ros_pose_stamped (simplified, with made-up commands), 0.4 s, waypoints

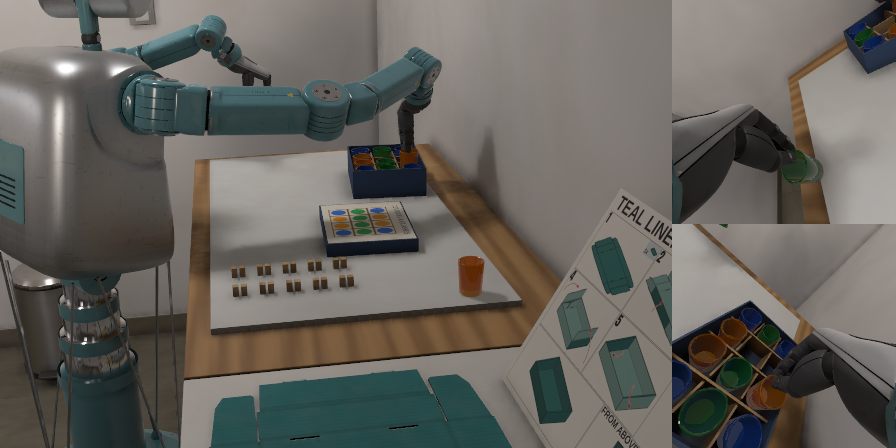R 662 -325 98, -3 -2 -100, 67 74 -4, 0, tips 15 40 124, 20 52 126, 4 52 125. L 591 115 145, 0 0 -100, -96 26 0, 0, tips 15 -41 124, 21 -54 126, 4 -53 125. Base. Camera -783 -1577 613, 65 68 -34, 71 -70 -3
right_pose: {position: {x: 0.6624, y: -0.3245, z: 0.0980}, orientation: {x: -0.358, y: -0.933, z: 0.014, w: 0.012}}
right_gripper: {position: 0.0000}
right_thumb: {thumb_x: 0.0149, thumb_y: 0.0401, thumb_z: 0.1241}
right_index: {index_x: 0.0204, index_y: 0.0519, index_z: 0.1255}
right_middle: {middle_x: 0.0041, middle_y: 0.0521, middle_z: 0.1251}
left_pose: {position: {x: 0.5905, y: 0.1146, z: 0.1453}, orientation: {x: -0.607, y: 0.795, z: 0.000, w: 0.001}}
left_gripper: {position: 0.0000}
left_thumb: {thumb_x: 0.0150, thumb_y: -0.0414, thumb_z: 0.1243}
left_index: {index_x: 0.0206, index_y: -0.0535, index_z: 0.1258}
left_middle: {middle_x: 0.0043, middle_y: -0.0525, middle_z: 0.1252}
base: {forward: 0.0000, left: 0.0000, turn_left: 0.000}

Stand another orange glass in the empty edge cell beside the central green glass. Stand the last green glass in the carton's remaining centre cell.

right_pose: {position: {x: 0.6626, y: -0.3252, z: 0.0761}, orientation: {x: -0.358, y: -0.933, z: 0.014, w: 0.012}}
right_thumb: {thumb_x: 0.0149, thumb_y: 0.0390, thumb_z: 0.1241}
right_index: {index_x: 0.0205, index_y: 0.0530, index_z: 0.1255}
right_middle: {middle_x: 0.0040, middle_y: 0.0531, middle_z: 0.1251}
left_pose: {position: {x: 0.5902, y: 0.1145, z: 0.1457}, orientation: {x: -0.607, y: 0.795, z: 0.000, w: 0.001}}
left_thumb: {thumb_x: 0.0167, thumb_y: -0.0540, thumb_z: 0.1197}
left_index: {index_x: 0.0204, index_y: -0.0438, index_z: 0.1217}
left_middle: {middle_x: 0.0044, middle_y: -0.0485, middle_z: 0.1227}
base: {forward: -0.0001, left: -0.0002, turn_left: 0.000}
